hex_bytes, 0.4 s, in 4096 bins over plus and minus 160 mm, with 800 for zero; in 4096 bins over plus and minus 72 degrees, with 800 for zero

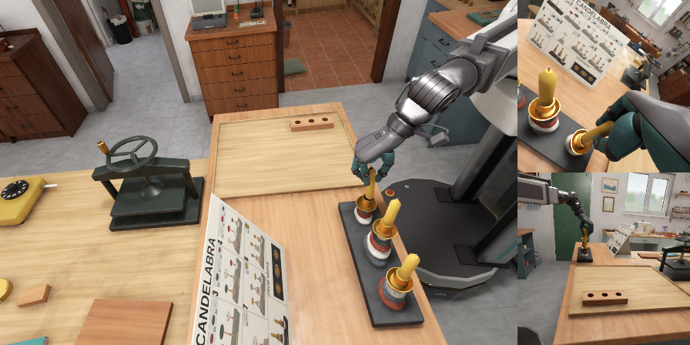R 229 541 471, 10 99 -8, -99 10 -5, 13, tips 15 33 122, 23 60 122, 6 61 124, -8 28 64, -17 31 56. Base. Camera 1532, -7 72 69, 100 9 0

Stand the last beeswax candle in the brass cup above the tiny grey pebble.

7E78228467F87FD800FFF800800800800800800800800800800800800800800800800800800
